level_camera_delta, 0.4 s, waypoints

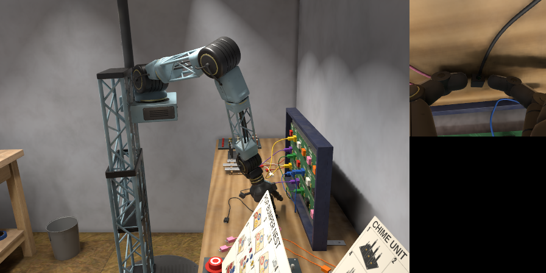R 265 745 1276, 37 93 -5, 27 -5 96, 29, tips 0 -27 158, 30 124 157, 0 25 160, -30 122 159. Base. Camera 753, -1 28 96, 100 5 0

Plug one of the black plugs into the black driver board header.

R500503500500500500501t500500500i500500500m500500500r500503497 B500500500
